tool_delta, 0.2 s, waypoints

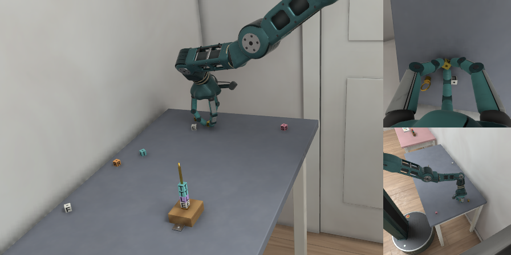R -18 623 1334, 0 100 0, -60 0 -80, 16, tips 0 -16 153, 15 8 153, -14 8 153. Camera 644, -5 43 90, 99 12 0

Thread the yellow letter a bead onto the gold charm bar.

R501500504500500500485t500504497i493497496m506497496
